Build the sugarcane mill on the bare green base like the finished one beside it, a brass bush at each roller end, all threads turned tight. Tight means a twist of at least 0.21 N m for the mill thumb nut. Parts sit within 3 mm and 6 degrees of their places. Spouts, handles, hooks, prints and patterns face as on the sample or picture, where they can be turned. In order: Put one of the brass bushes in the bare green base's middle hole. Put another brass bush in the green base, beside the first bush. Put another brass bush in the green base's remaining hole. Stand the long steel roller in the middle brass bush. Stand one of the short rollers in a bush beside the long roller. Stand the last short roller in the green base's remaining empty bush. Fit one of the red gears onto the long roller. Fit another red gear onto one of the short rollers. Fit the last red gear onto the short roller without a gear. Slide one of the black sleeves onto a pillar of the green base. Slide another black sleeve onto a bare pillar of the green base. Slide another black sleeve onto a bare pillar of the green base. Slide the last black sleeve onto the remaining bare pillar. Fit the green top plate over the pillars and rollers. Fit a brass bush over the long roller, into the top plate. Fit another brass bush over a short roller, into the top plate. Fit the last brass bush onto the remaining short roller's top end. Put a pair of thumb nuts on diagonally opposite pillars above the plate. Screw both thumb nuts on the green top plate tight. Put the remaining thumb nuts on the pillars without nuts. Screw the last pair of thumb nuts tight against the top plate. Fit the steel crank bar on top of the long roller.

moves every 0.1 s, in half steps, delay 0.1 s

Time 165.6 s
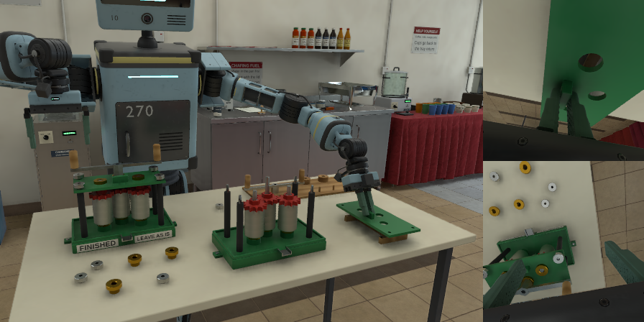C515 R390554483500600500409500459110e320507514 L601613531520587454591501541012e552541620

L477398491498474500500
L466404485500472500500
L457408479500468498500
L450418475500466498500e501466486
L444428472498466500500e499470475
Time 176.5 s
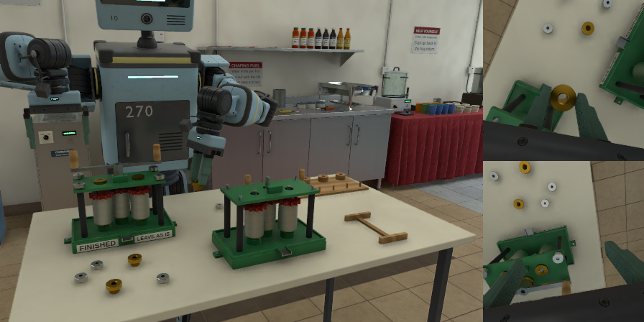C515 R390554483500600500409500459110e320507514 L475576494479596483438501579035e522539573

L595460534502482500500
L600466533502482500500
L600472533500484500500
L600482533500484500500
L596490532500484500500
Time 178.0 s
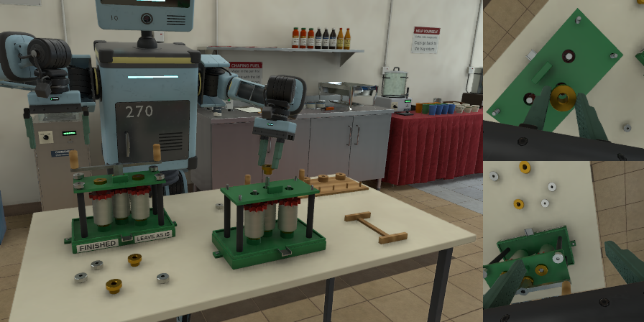C515 R390554483500600500409500459110e320507514 L518573508484596479421500561035e542539594

L498514500
L500514500
L500512500
L500512500
L500514500
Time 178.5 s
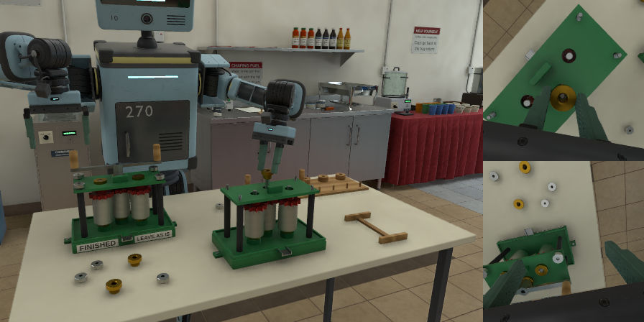C515 R390554483500600500409500459110e320507514 L518577508484596479421500561035e542540594

L500518500
L500522500
L500526500
L500522500
L500516500
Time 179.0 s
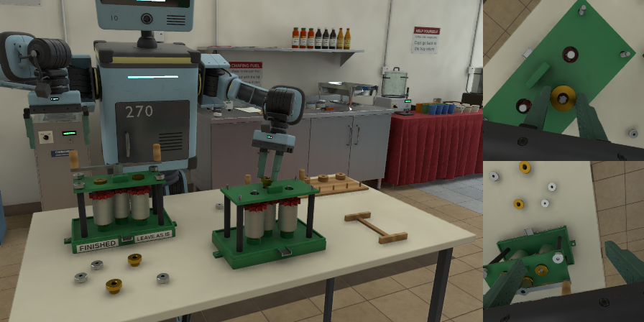C515 R390554483500600500409500459110e320507514 L518583508484596479421500561035e541543595

L500512500
L500512500
L500518500
L500522500502500500500
L500524500
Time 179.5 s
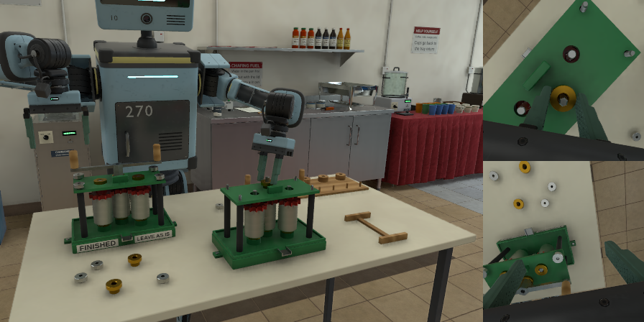C515 R390554483500600500409500459110e320507514 L518584508484596478421500561034e541544595

L500526500
L500528500
L500530500
hold
hold
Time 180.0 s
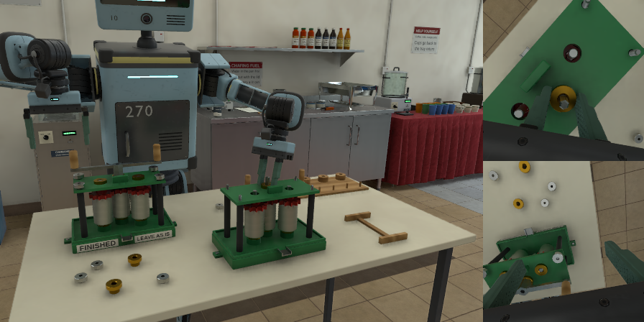C515 R390554483500600500409500459110e320507514 L518587508483596478421500561034e541545595

L500518500
hold
L500516500
L500510500
L500502500502500500513
hold
L500500500
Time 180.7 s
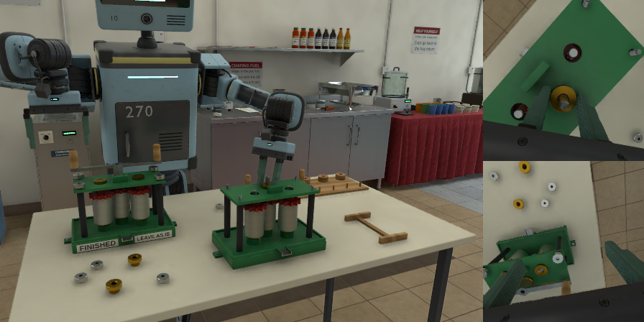C515 R390554483500600500409500459110e320507514 L518587508483596479421499561047e541545595

hold
R502502498 L498496502
R510516492496496497500 L500482502
R518530481491492496500 L503466507
R529546469485488493500 L507452524503500496500
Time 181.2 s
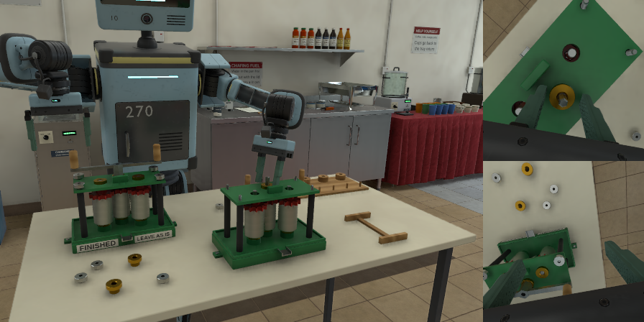C515 R392557481502600497410500456110e320508513 L518583509483596479421499561047e542543595

R539560461480484490460 L513444548505500495500
R546570456478480489460 L521446570507500495500
R548572455476480487460 L524454582509500496500
R550574453477480485462e514530491 L527462589509500494500
R550574453477480483500 L526466591509500494500
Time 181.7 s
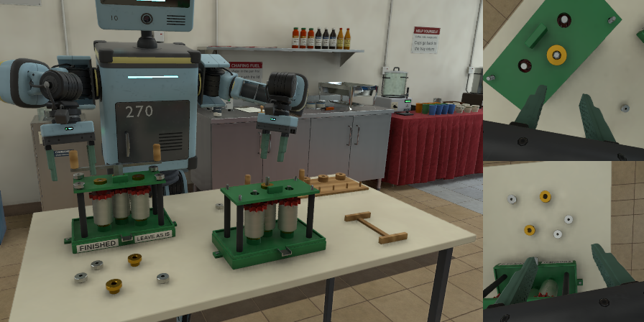C515 R404575469515597479419500441062e324516510 L524569528489598485421500561047e549537608

R550572453477480483500 L526468593509500494500
R550572455479480481500 L526472595509500494500
R550574453479478481500 L527474595509500494500
R550574455479480481500 L526474595511500496500
R550576457480480480500e527548495 L526474591511500496500
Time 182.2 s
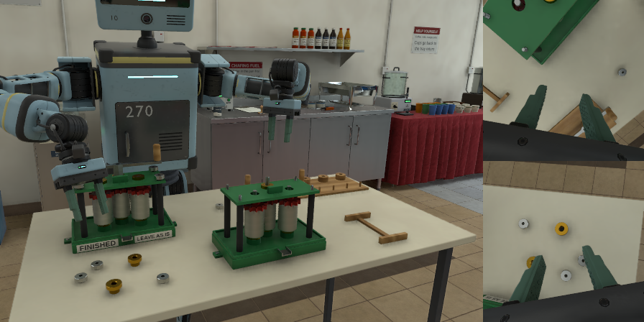C515 R418595457536587466432500427052e330529508 L531561553495600493421500561047e555532628

R547576459482480478500e529548496 L525476587509500494500
R543578462484482480500e533554499 L522480574507500495500
R537580469486484481500e535556501 L516484560507500497500
R530566475487486483500 L512486543505500497500
R518556483490490488500 L509492528
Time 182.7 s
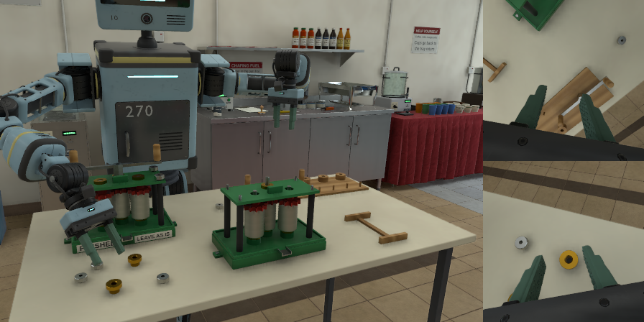C515 R430615449557574463445500416052e339542507 L536556572499600499420500561047e556527643

R510542490495494493500 L503498513
R503528495496498497500 L501500504502500500500
R500516498
R500506500500500500500
hold
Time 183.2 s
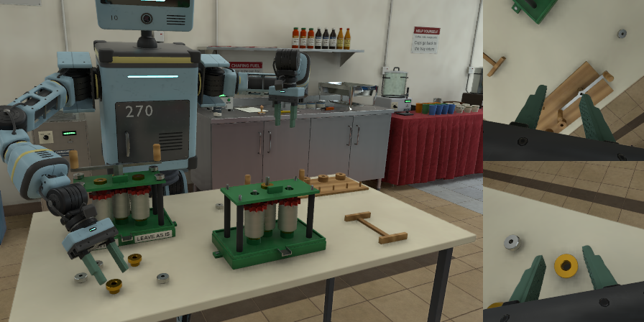C515 R431622447560571463448500415052e342547508 L537556574499600500421500561047e556526644

hold
R500514500500502500500
R498526500500504500500
R498526502502504500500
R500516500500504500500
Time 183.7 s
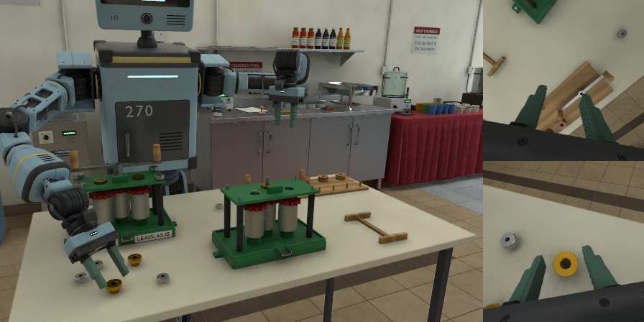C515 R431626448559571462446500416052e343549509 L537556574499600500420499561047e556527644

R500510500
hold
hold
R500500500500500500460
R500500500500500500460
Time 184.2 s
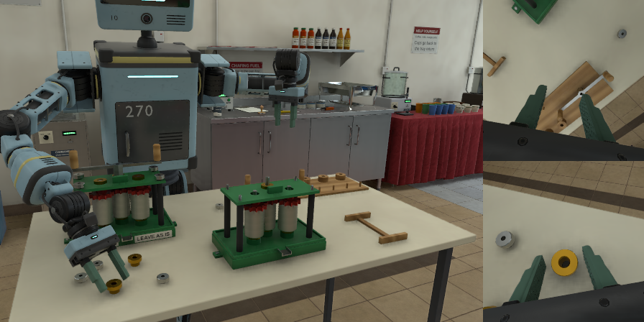C515 R431627448559571461445500417050e344550509 L537556574499600500420500561047e556526644

R500500500500500500460
R500500500500500500465
hold
hold
R500480502
R504458503
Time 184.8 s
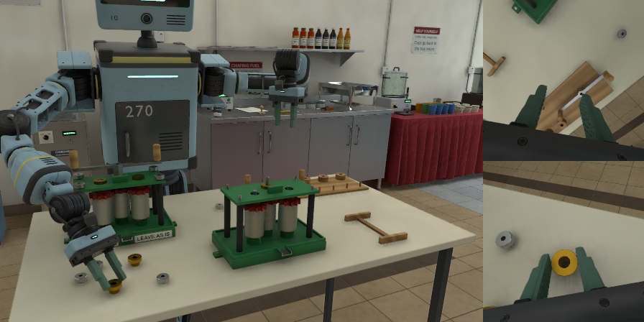C515 R431626448559571461445500417035e343550509 L537556574499600500420499561047e556527644

R518434510500498500500
R534422521500496500500e494460489
R551418531500496500500
R565426540502494500500
R575432544500494500500
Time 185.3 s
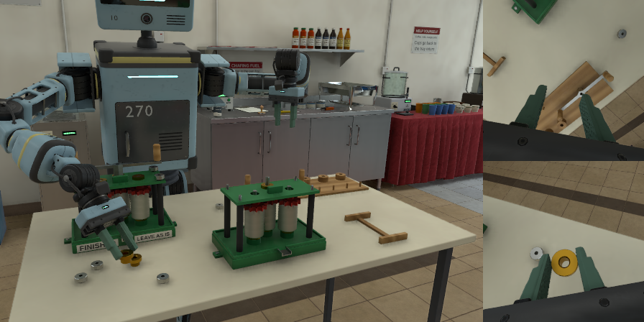C515 R441606454560571463448500415035e343541506 L537556574499600500420499561047e556527644

R576438546500494500500
R580444549500494500500
R582448547500494498500e553480492
R584452550500492498500e558478494
R584454550500492500500e562480496
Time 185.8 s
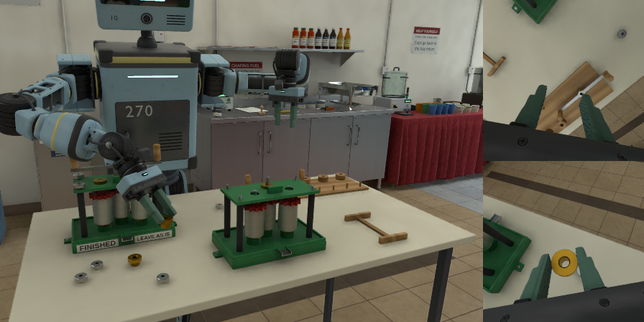C515 R463590467563571467453500412035e355535504 L537556574499600500420500561047e556526644

R585458552500494500500e567484499
R587458553500494500500e571484502
R585458552500494500500e572482507
R585460552500494500500e575484511
R587462553498494500500e576484516
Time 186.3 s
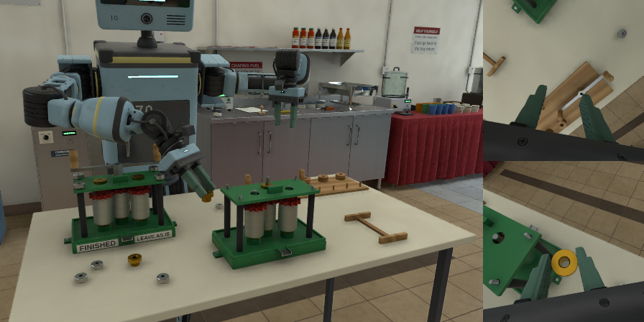C515 R487579482564571471458500409035e375531505 L537556574499600500420500561047e556526644

R587468554500494500500e580484520
R589472555500494500500e580488527
R584478550498494500500e577490532
R571498543500494498500
R551514531500496498500
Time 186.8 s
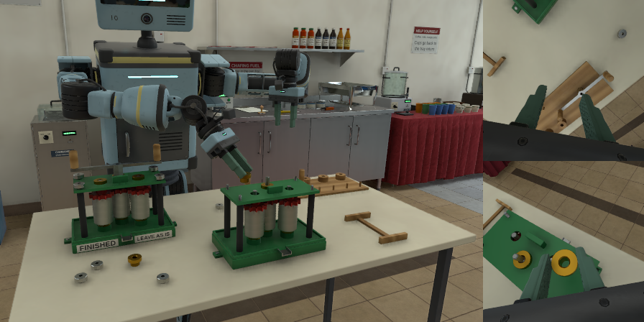C515 R510573495566571474463500407035e396528513 L537556574499600500420500561047e556526644

R527526518
R507526506
R500518500
hold
hold
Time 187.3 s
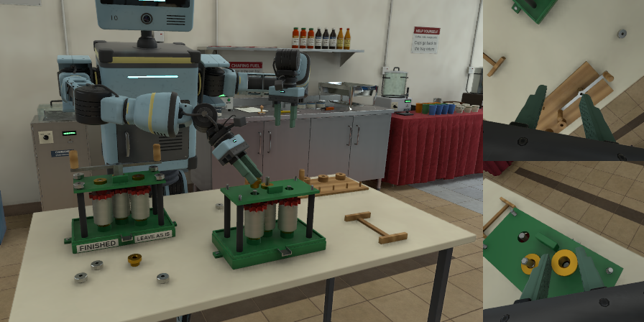C515 R513579498566570475464500407035e400532515 L537556574499600500420500561047e556527644

hold
R500506500
R500510500500500502500
R500514500
R500514500
R500514500
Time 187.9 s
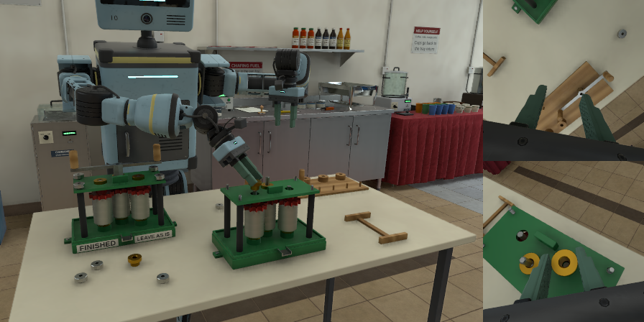C515 R513581498566571474464500407035e400533516 L537556574499600500420499561047e556527644

R500512500
R500512500
R500512500
R498514500
R498520500
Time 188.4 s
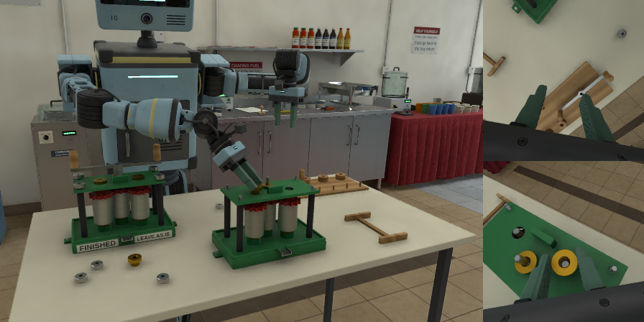C515 R513583498566571474464500407035e400535516 L537556574499600500420500561047e556526644

R500524500
R500528500
R500530500
R498528500
R498526500
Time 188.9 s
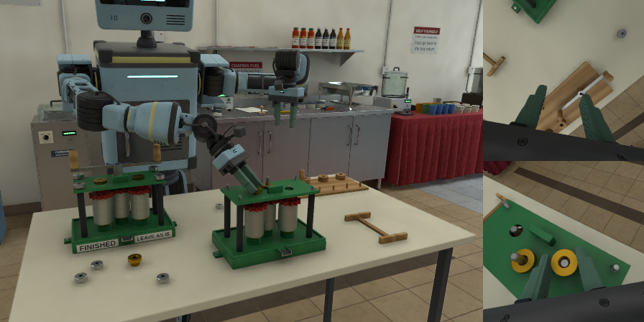C515 R513586498567570474464500407034e400537516 L537556574499600500420499561047e556527644

hold
hold
R500510498503500507500e509492504
R500502498504500509510e511486504
R500500500503500507508
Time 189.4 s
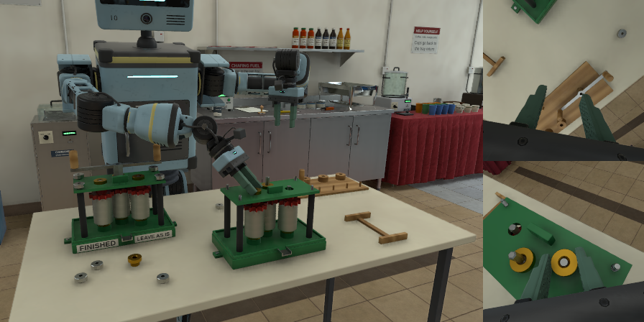C515 R513587498566571475464500407035e401536517 L537556574499600500420499561047e556527644

hold
hold
R500498500
R500486498
R500476498
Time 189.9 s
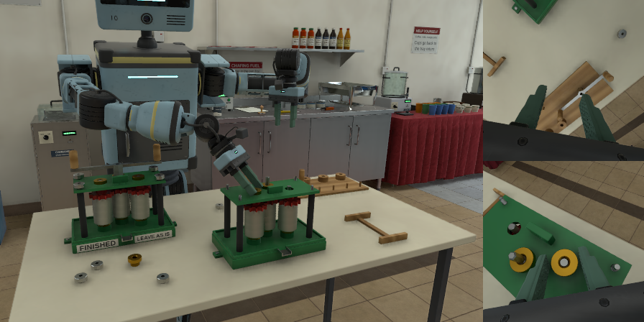C515 R513586498564573476464500407042e402535517 L537556574499600500420500561047e556527644

R500482500
hold
hold
R500502500500500500478
hold
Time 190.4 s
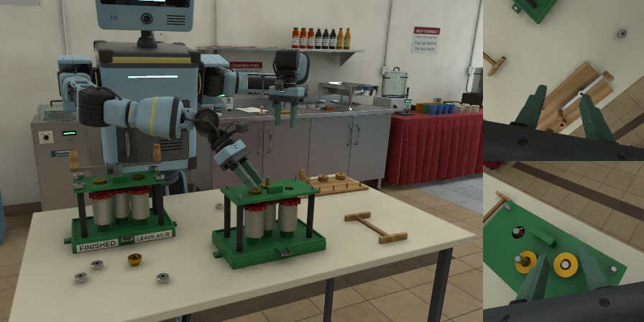C515 R513583498564573475464500407039e401533516 L537556574499600500420500561047e556527644

hold
hold
hold
R500506500
R500512500
R500516500
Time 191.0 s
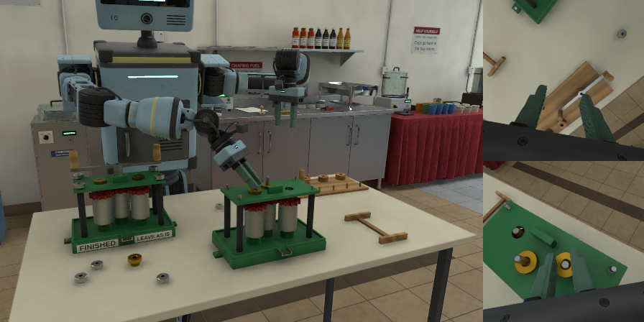C515 R513584498564573475464500407020e401534517 L537556574499600500420500561047e556527644

R498516500
R498522500
R500526500
R498526500
hold
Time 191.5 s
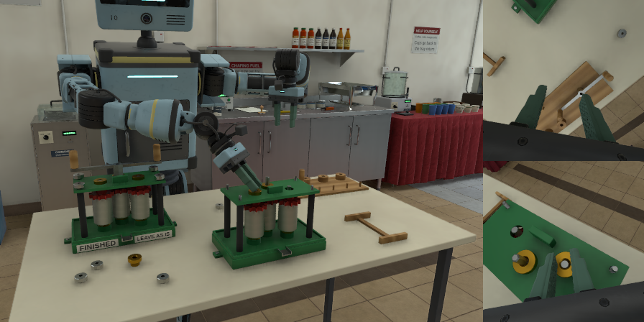C515 R513584498566571475464500407020e401535517 L537556574499600500420500561047e556527644

hold
R498512500
R498496500 L499500496
R492480500503500507500 L487504485498502502500
R480464500e486468489 L471512472496502501500
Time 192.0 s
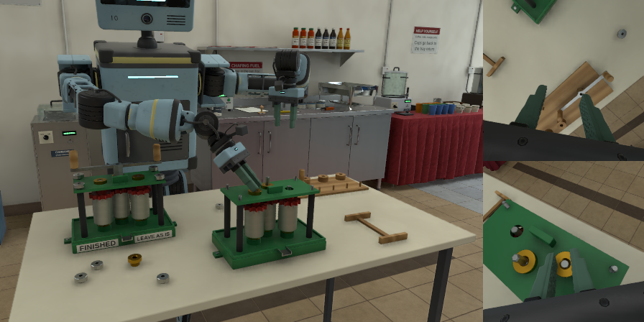C515 R513583498564573476464500407020e401534516 L536557572499600499421499561047e556527643

R451456498503500507500e460460476 L450524455493502503500
R429462500504500511500 L439532447495504505500
R441478498504500509500 L453526458497502505500
R469490500503500505500 L476514477497500504500
R483498503 L490508490
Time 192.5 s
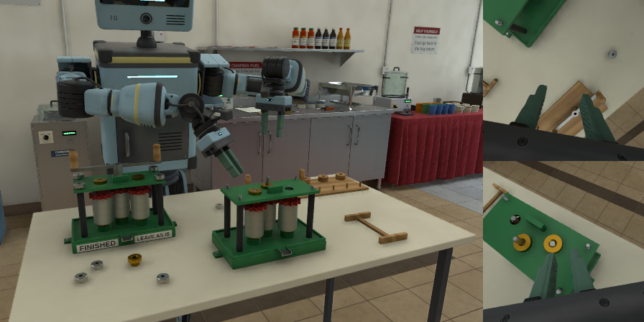C515 R500575497559577477464500407020e390527510 L524562562495600495422499562047e555531633

R485496503502500502500 L489508492
R482496498501500504500 L488508489498500500500
R482498498 L486506487498502502500e500494492
R482498498502500502500 L486506487e501480494
R482498500502500502500 L488508487e503470496
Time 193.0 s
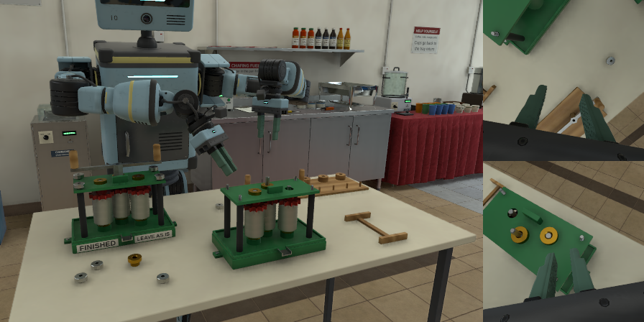C515 R495574497557579478464500407020e386525508 L521564559494600494422499563047e555530630

R482496500502500502500 L486508487498500502500e502460498
R482498500502500502500 L482508486498502502500e501448496
R484496499502500502500 L484506487e499434496
R482496500 L486506487498500502505e495428497
R475498501501500504500 L484510487497500504500e489424492
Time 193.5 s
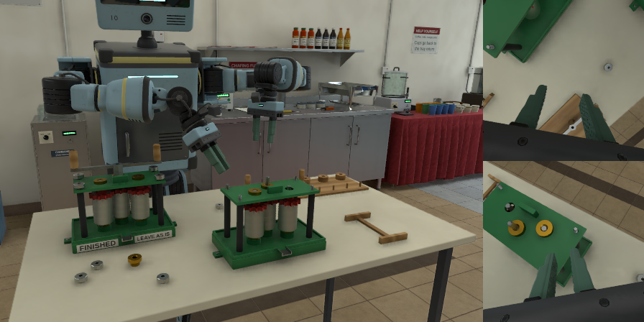C515 R490573497556580479464500407020e382524507 L517566556494600493423500564052e555515629

R470494498501500504500 L481512482e485422483
R467496499503500505500 L479514481500500502500e482430476
R468494498501500504500 L478512479498500502500e480438476
R469496500501500504500 L480512480498502502500e479446473
R469496500503500505500 L479512481498502502500e479456471
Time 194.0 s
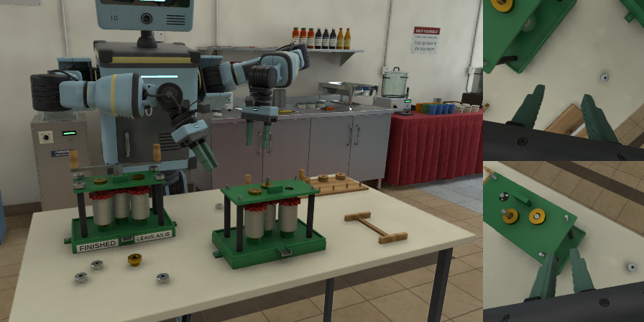C515 R482571497553583480464500407020e375522505 L511569550492599491423499564052e550496623

R455494501503500507500 L465518470497502504500e468446455
R423488499504500511500 L445530450495502505500e447432422
R398484498505500513500 L430534433493504507500e430436402
R388486498507500514500 L421538429493504507500e427456399
R390484498505500513500 L421538429491504506500e426478401
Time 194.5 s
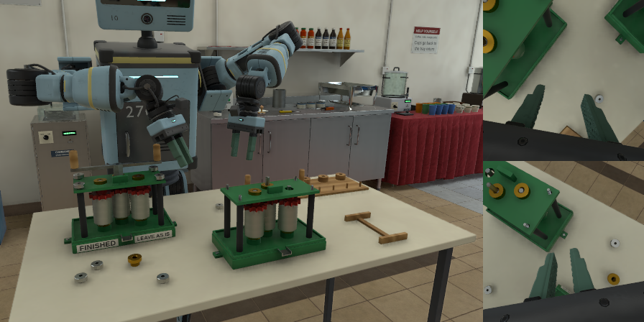C515 R460568496544588483464500407020e358518503 L496577536487598486425499566052e535481601

R392486498505500515500 L424540431490504508500e432496411
R394492501507500516500 L424542431492504509500e439512418
R392486498507500516500 L423538429490504508500e442522425
R388490498507500516500 L420542431492504509500e443534427
R390488498507500516500 L422542431492504509500e442536433
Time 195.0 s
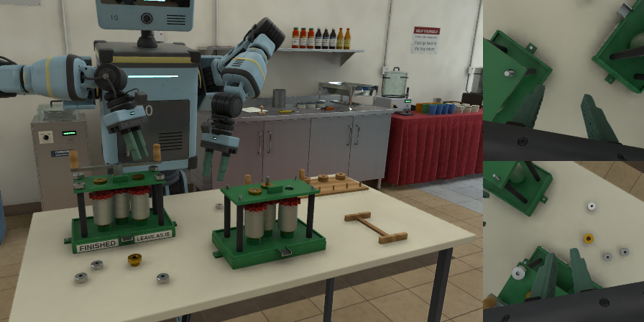C515 R430564496532594488464500407020e336515506 L476588518480596479427499568052e518485579

R390486500505500515500 L422542431490504508500e445546438
R392490500505498515500 L422542431492504509500
R392488498507500516500 L422542431492504509500
R390488498507500516500 L424546431493504507500
R392488498505500515500e432496541 L426546432493504507500
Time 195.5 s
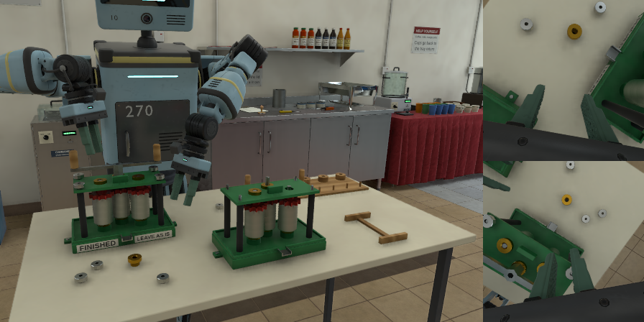C515 R400561496518598493464500407020e315514515 L454600498472592474430499571052e503501563

R390488498507500516500e438494543 L426546434490502508500
R394488499507500516500 L429548437490502508500
R396488499505500513500 L433554437493504507500e450602475
R402488498505500513500 L440554443494504507500
R416492499505500513500 L454554456495502505500
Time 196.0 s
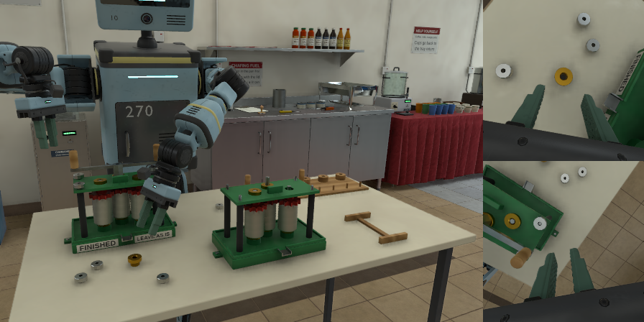C515 R371557495505600498465500407020e299515528 L435613481464588469432499574052e489526556

R435492499504500509500 L470546469495500503500
R455494499503500507500 L487538485497500504500
R473496501 L497528493498500502500
R490498500 L500514498
hold
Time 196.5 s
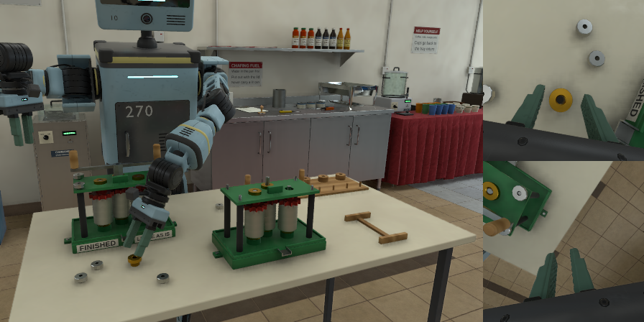C515 R360556495500600500465500406020e294516532 L430622477462586466433500574052e481538556

hold
L502512500500502500500
L502522500500506500500
L502524502500506500500
L502516500500504500500
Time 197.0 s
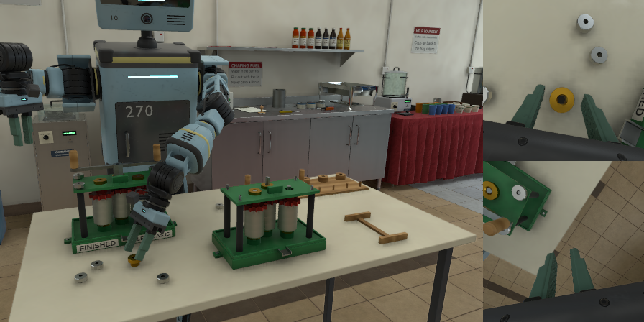C515 R360556495500600500464500407020e294516532 L430625477461586467435500576052e480542557

L500510500
hold
L500500502
L500500502500500500460
L502500500500500500460
